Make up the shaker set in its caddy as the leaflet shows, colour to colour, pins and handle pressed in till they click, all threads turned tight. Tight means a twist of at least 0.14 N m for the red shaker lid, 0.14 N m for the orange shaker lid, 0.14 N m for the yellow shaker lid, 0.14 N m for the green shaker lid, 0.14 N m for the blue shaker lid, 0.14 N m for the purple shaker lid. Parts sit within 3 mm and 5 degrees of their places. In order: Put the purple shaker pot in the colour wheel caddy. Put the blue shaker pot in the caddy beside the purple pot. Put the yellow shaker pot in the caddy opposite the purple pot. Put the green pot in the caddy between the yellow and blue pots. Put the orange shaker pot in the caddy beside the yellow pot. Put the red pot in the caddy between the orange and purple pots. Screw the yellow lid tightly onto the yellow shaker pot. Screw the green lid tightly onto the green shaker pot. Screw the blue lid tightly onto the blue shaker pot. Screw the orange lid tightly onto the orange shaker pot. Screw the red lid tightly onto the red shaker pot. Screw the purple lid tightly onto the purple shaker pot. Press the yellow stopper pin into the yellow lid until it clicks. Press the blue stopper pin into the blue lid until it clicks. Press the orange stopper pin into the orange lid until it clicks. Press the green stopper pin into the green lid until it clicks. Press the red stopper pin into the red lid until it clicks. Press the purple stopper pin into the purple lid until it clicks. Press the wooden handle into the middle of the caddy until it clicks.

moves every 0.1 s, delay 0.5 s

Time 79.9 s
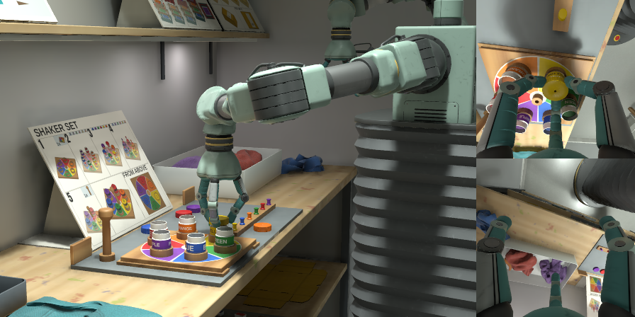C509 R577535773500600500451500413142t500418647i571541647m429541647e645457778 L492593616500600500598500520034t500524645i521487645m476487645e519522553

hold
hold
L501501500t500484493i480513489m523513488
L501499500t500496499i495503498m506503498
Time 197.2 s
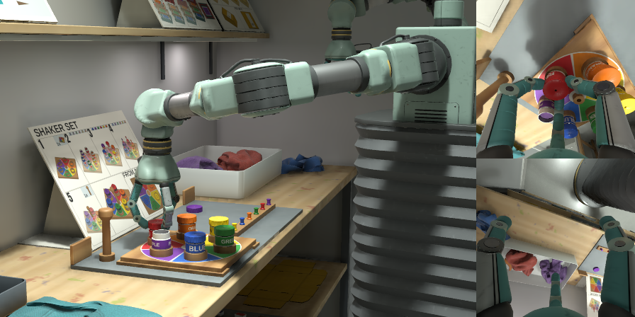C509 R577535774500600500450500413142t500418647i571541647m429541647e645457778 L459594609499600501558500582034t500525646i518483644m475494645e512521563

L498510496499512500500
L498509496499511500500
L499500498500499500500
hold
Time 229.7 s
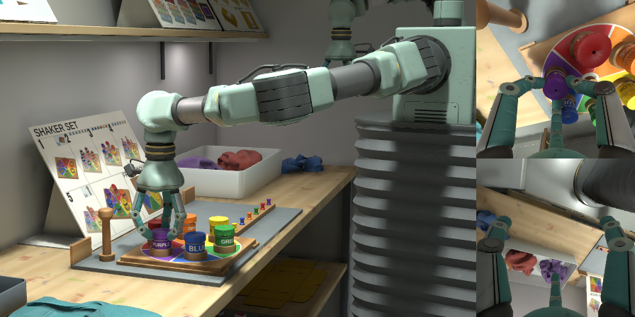C509 R577535774500600500451500413142t500418647i571541647m429541647e645457778 L463594591499600500518500598035t500525646i520485645m477489645e521523551

L501509497499511500500
L501509497499510499500
L501509497499510499500
L500509497499514499500
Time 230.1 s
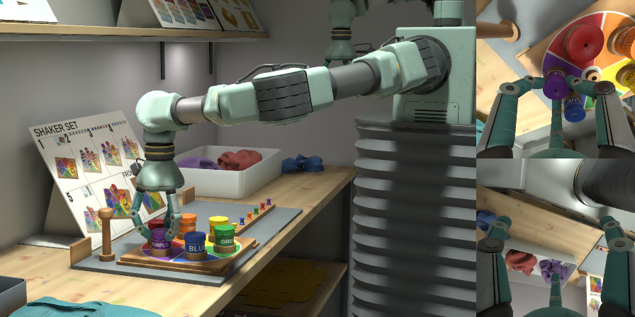C509 R577535774500600500451500413142t500418647i571541647m429541647e645457778 L463594591500600501538500592035t500525646i519485644m477489645e521523551

L500509496500520500500
L499509496500522500500
L500509496500519500500
L500509497499514500500
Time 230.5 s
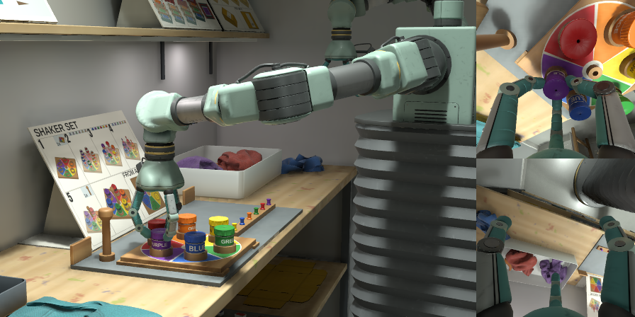C509 R577535774500600500450500413142t500418647i571541647m429541647e645457778 L463594591499600500550500587035t500525646i519485644m476490645e521523551

L500509497499511500500
L499509497499511500500
L499509497499511499500
L499509497500510499500
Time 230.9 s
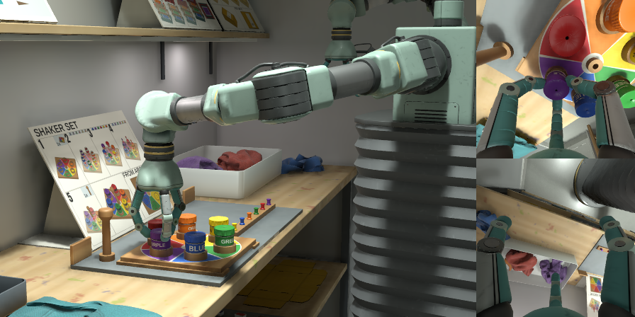C509 R577535774500600500451500413142t500418647i571541647m429541647e645457778 L463594591499600501567500574035t500526646i519485644m476490645e520522552

L499509497500510500500
L499509497500510500500
L499509496499511500500
L499509497499510500500
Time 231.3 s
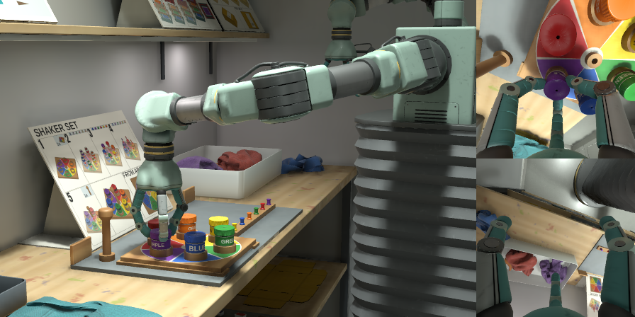C509 R577535774500600500451500413142t500418647i571541647m429541647e645457778 L462594591499600500576500565035t500526646i518485644m476491645e520522552

L499509497499510500500
L499509497500508500500
L499509497500506500500
hold
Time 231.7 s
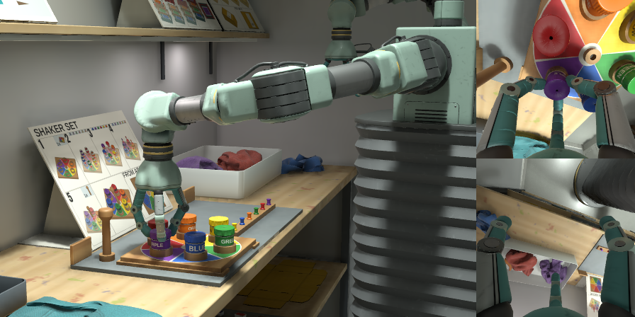C509 R577535774500600500451500413142t500418647i571541647m429541647e645457778 L462594591500600501583500556035t500526646i518485644m475491645e520522552

hold
L499500498500500500500
hold
hold
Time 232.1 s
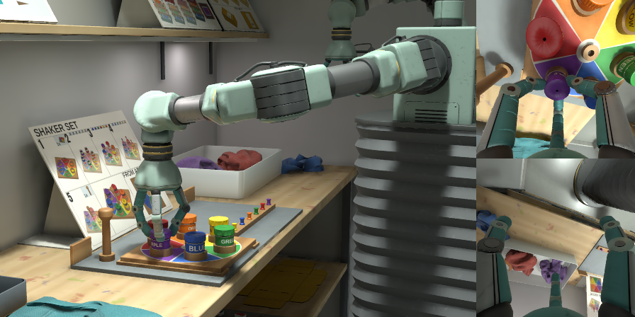C509 R577535774500600500451500413142t500418647i571541647m429541647e645457778 L462594591500600500588500547035t500526646i517485644m475492645e520522553

hold
hold
L501501499500499501500t500479491i480515488m527511487
L502500499500498501500t500493498i493505497m510504497
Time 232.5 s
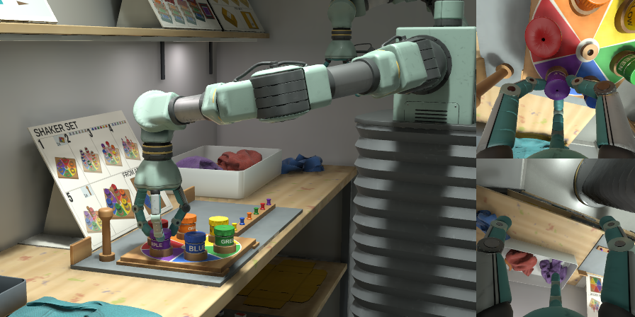C509 R577535774500600500451500413142t500418647i571541647m429541647e645457778 L462594591501600500589499547035t500526646i517485644m475492646e520522553

L502499500t500501500i501500500m499500500
Lt500502500i501499500m498499500
Lt500503500i502499500m498499500
L502497499t500504500i503498500m497498500
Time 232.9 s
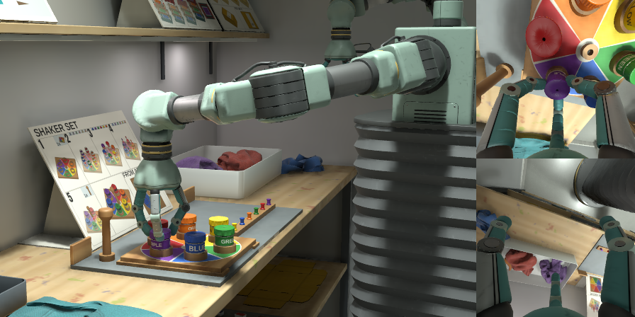C509 R577535773500600500451500413142t500418647i571541647m429541647e645457778 L462594591501600501588499547035t500526646i517485644m475491646e520522552

L503490500t500506500i509497501m496495500
L504481503t500504500i509498501m498494500
L511474514
L521471527i504500501m500497500
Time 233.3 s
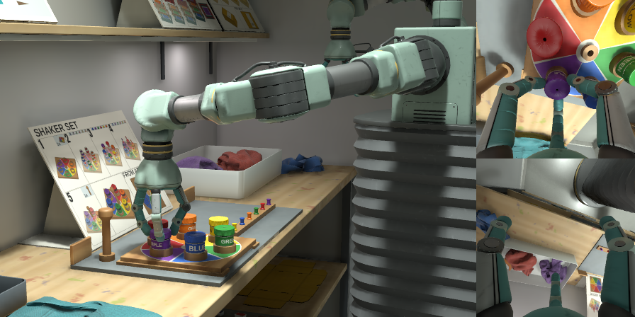C509 R577535773500600500451500413142t500418647i571541647m429541647e645457778 L462593591500600501588499548040t500529646i519484645m472490646e520522552

L533476542
L541483553
L546492560
L547497563500501499500
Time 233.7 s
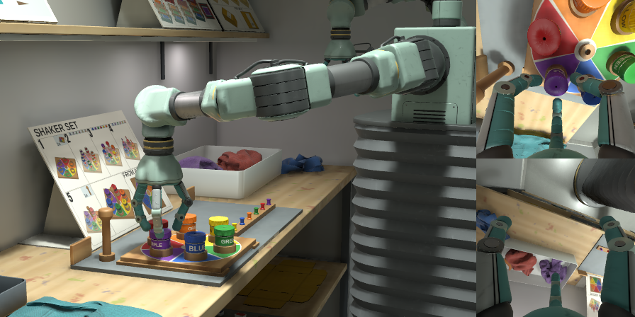C509 R577535773500600500451500413142t500418647i571541647m429541647e645457778 L463590591500600501588500548052t500535646i527482646m469485646e520521551

L548503563m500499500
L547507561
L544513556
L539518549
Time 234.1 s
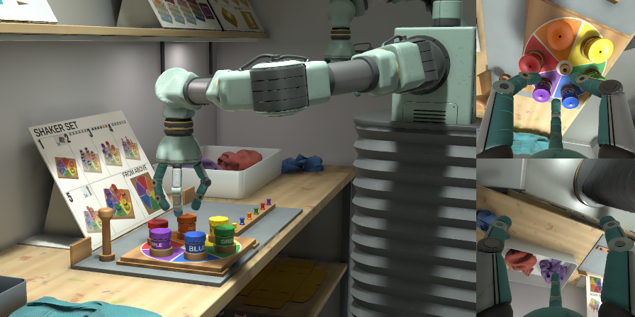C509 R577535773500600500451500413142t500418647i571541647m429541647e645457778 L473583606500600501588500548054t500535646i530482647m469483646e520519551

L529523536501501500500
L520524524
L511520512
L505514505
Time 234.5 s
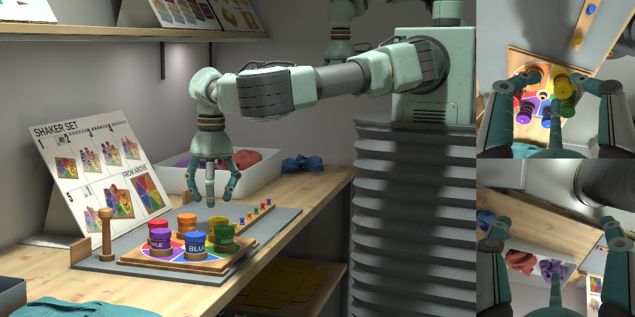C509 R577535773500600500450500413142t500418647i571541647m429541647e645457778 L489584627500600500588500547054t500535646i530482647m470483646e514522559

hold
hold
hold
hold
